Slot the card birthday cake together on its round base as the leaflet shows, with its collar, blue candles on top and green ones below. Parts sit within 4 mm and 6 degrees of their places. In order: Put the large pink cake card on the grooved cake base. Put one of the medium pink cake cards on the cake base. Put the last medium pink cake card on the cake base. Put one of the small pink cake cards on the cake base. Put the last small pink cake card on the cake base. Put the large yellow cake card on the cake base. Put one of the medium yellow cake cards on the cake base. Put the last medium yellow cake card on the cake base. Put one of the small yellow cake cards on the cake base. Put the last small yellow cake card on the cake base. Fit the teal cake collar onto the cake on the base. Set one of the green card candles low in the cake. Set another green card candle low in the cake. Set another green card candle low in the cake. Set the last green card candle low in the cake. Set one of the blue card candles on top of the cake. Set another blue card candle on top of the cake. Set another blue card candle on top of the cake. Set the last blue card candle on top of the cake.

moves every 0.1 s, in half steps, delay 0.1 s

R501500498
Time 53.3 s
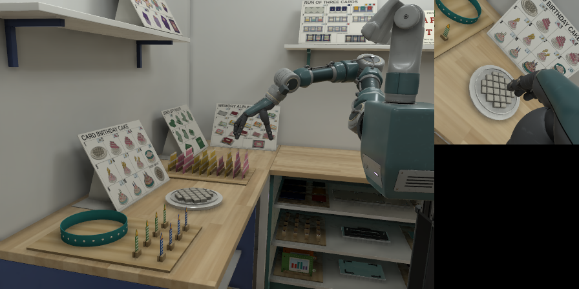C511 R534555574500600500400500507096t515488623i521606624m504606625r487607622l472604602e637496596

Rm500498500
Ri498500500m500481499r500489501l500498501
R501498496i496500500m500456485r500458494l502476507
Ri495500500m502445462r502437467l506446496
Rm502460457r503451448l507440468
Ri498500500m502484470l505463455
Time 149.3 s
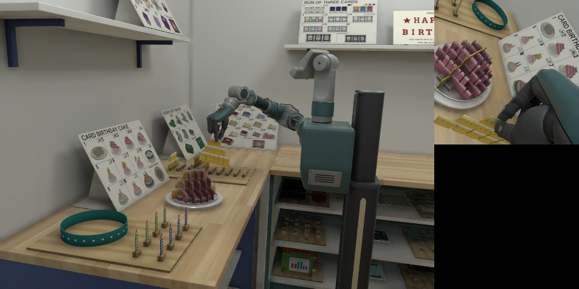C511 R502569634492600496425491434000t515539624i517552626m507544569r490541561l478540555e587553695

R483480440500460500500e436490483
R483480440499460502500e441490482
R485480441499460502500e438490477
R485480441499460502500e432492471
R483480440502460501500e432494469
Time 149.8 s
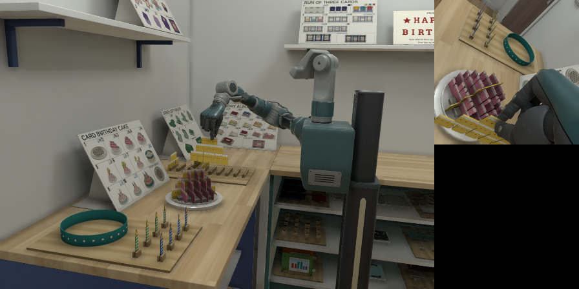C511 R497564618493600494454491412000t515539624i517552626m507544569r490541561l478540555e570550691

R483480440501460502500e431494464
R483480438499460502500e434492461
R483480440499462502500
R485480441502462501500
R485478441502460501500
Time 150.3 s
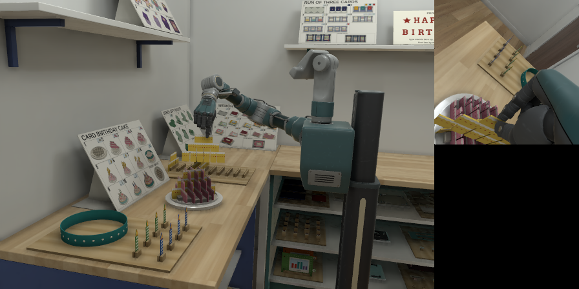C511 R492559604494599492487491401000t515539624i517552626m507544569r490541561l478540555e552548681

R483480438502460501500
R483482440501460502500
R486494443499464502500
R487510452499470502500
R492524470500482500500e478508475
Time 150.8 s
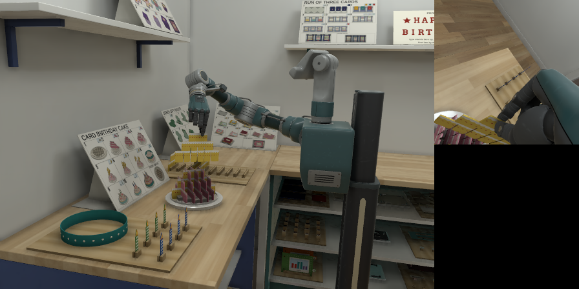C511 R488556589496600491521492403000t515539624i517552626m507544569r490541561l478540555e535546666

R498528487500492500500
R502520499
hold
hold
R501498496
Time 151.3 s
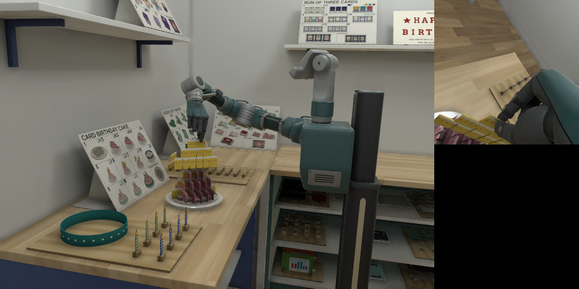C511 R487561587497600491527492404000t515539624i517552626m507544569r490541561l478540555e533548663

hold
hold
R503504497502500499500
R503510497502498499500
R501518496501498498500
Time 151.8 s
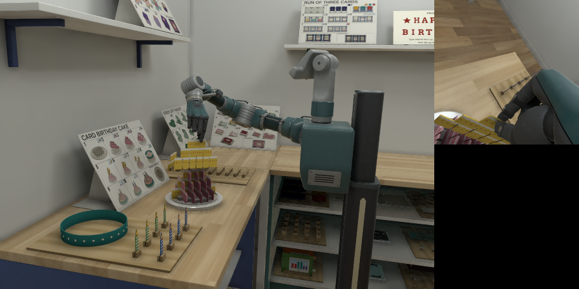C511 R487561587497600491527492404000t515539624i517552626m507544569r490541561l478540555e533548663

R501524498501498498500
R502532499
R503536497
R503538497
R501538496
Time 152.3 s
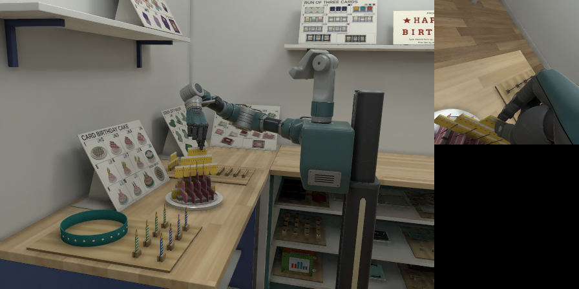C511 R487569587498600492528493404000t515539624i517552626m507544569r490541561l478540555e533552663

R501532498e503514505
R501524498e503510505
R502512499e501504502
hold
hold
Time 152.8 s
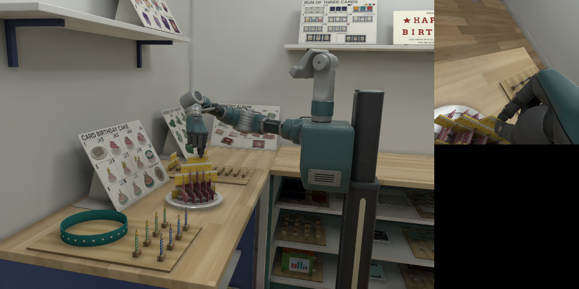C511 R487575587498600492529493404000t515539624i517552626m507544569r490541561l478540555e533555665

hold
R501512496500502500500
R501526496
R503538497
R503542497
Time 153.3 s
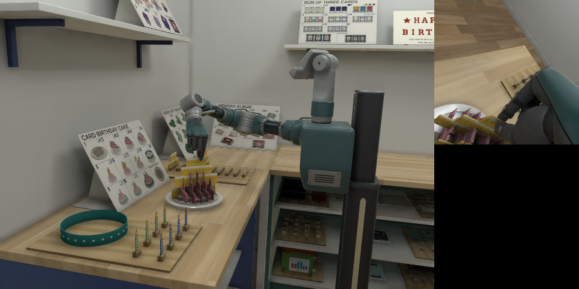C511 R487579587498600492528492404000t515539624i517552626m507544569r490541561l478540555e534557665

R502546499
R501542498
R501534498
R503524497e506510506
R503516497e503506503
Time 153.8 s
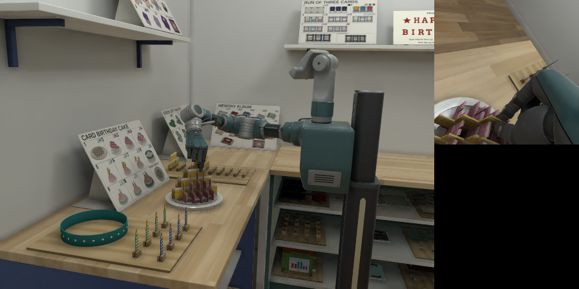C511 R487589587498600492528492404000t515539624i517552626m507544569r490541561l478540555e535563666

R501510496e503504503
R501506498e500504500
Re500500500
hold
hold
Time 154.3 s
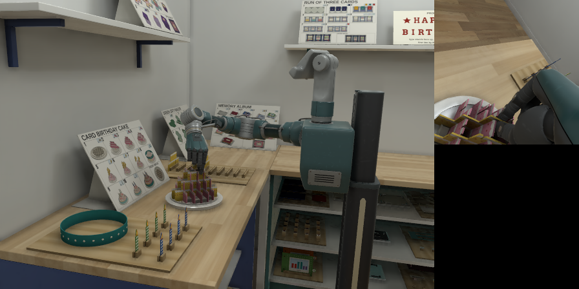C511 R487591587498600492528492404000t515539624i517552626m507544569r490541561l478540555e535563667

Rt501505499i500496499
Rt500501500i500499500
Rt500499500i500500499
Rt500498500i500501500
Rt500498500i500502500
Rt500498499i499504500
Rt501495500i499510500m500500501r500500501l500500501
